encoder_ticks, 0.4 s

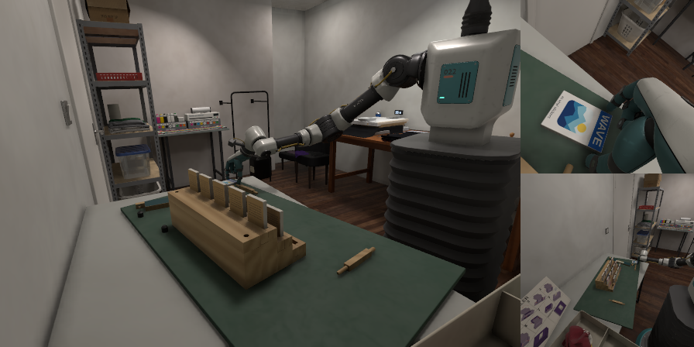R joints 6 51 72 15 -67 86, 393 -692 29, 18 -1 -98, 4 -100 1, 43, tips 15 7 124, 15 87 125, 6 44 74, -10 40 66, -21 39 60. Torso joints 395. Base. Camera 999 268 387, -59 -75 -29, -78 63 -4
2118,2630,2867,2213,1282,3032,43,15,7,124,15,87,125,6,44,74,-10,40,66,-21,39,60,395,0,0,2048

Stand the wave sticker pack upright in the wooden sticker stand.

2122,2624,2857,2208,1290,3030,43,15,7,124,15,87,125,6,44,74,-10,40,66,-21,39,60,395,0,0,2048
